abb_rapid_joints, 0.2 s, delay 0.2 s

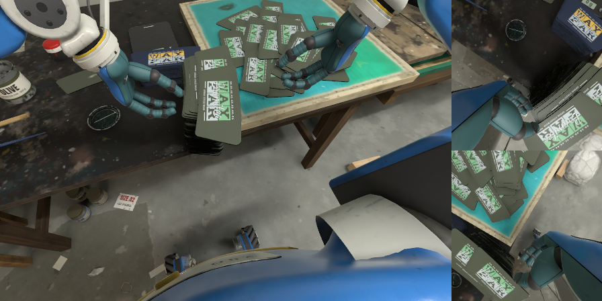R joints 11 74 16 127 109 -97 148, 412 -254 237, 20 88 -42, -9 -41 -91, 27, tips 15 26 125, 21 68 125, 4 68 125. L joints 78 53 -58 118 102 -80 158, 440 -25 208, -17 -82 -54, -12 -53 84, 27, tips 15 -26 124, 21 -68 126, 4 -68 125. Torso joints 486. Base. Head -19 59. Camera 117 -24 521, 48 -17 -86, -33 -94 0
T_ROB_R: MoveAbsJ [10.5,74.1,15.8,126.7,109.2,-96.7,148.0], vmax, fine, tool0;
T_ROB_R: g_MoveTo 27.0;
T_ROB_R: Set_thumb [14.8,25.7,124.6];
T_ROB_R: Set_index [21.0,67.6,125.5];
T_ROB_R: Set_middle [4.2,68.0,125.1];
T_ROB_L: MoveAbsJ [77.7,52.7,-58.4,117.6,101.9,-80.2,158.4], vmax, fine, tool0;
T_ROB_L: g_MoveTo 27.3;
T_ROB_L: Set_thumb [14.9,-25.9,124.3];
T_ROB_L: Set_index [21.2,-67.8,125.7];
T_ROB_L: Set_middle [4.1,-68.5,125.1];
Set_torso [486.0];
Set_base [0.0,0.0,0.0];
Set_head [-19.2,59.1];

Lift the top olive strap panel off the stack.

T_ROB_R: MoveAbsJ [10.4,74.0,15.7,126.4,109.1,-96.7,147.7], vmax, fine, tool0;
T_ROB_R: g_MoveTo 26.7;
T_ROB_R: Set_thumb [14.7,26.0,124.7];
T_ROB_R: Set_index [21.0,67.7,125.4];
T_ROB_R: Set_middle [4.2,68.3,125.7];
T_ROB_L: MoveAbsJ [59.8,62.1,-52.6,129.1,102.9,-63.3,152.8], vmax, fine, tool0;
T_ROB_L: g_MoveTo 27.1;
T_ROB_L: Set_thumb [15.0,-25.3,124.3];
T_ROB_L: Set_middle [4.1,-69.1,125.1];
Set_base [0.0,-0.1,0.0];
